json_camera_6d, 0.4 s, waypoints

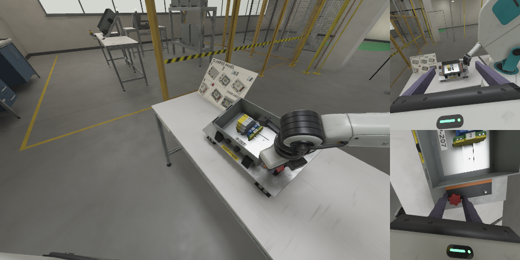R 293 127 457, 35 49 80, 89 -45 -11, 47. L -200 -84 36, 84 -10 54, 50 57 -66, 128. Base. Camera 546, 0 -73 -68
{"right": {"position": [0.293, 0.127, 0.457], "rotation": [-0.300, -0.747, 0.594, 0.888, -0.446, -0.113], "gripper": 0.047}, "left": {"position": [-0.200, -0.084, 0.036], "rotation": [0.237, -0.817, -0.525, 0.496, 0.567, -0.658], "gripper": 0.128}, "base": [0.000, 0.000, 0.000]}

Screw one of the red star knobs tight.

{"right": {"position": [0.293, 0.127, 0.457], "rotation": [-0.609, -0.526, 0.594, 0.710, -0.695, 0.112], "gripper": 0.007}, "left": {"position": [-0.201, -0.084, 0.037], "rotation": [0.237, -0.817, -0.525, 0.496, 0.567, -0.658], "gripper": 0.128}, "base": [0.000, 0.000, 0.000]}
